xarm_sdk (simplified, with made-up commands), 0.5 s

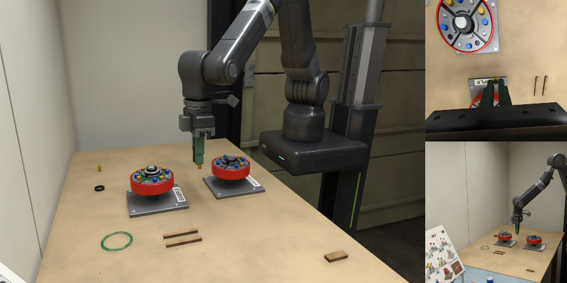R 504 201 120, 1 0 -100, -4 100 0, 8. Base. Camera 691 882 395, -30 -90 -31, -95 31 1
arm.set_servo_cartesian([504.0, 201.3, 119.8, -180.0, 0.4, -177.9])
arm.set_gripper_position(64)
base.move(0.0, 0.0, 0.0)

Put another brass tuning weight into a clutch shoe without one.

arm.set_servo_cartesian([426.9, 123.1, 140.8, -180.1, 0.2, -191.2])
arm.set_gripper_position(0)
base.move(0.1, -0.1, 0.0)
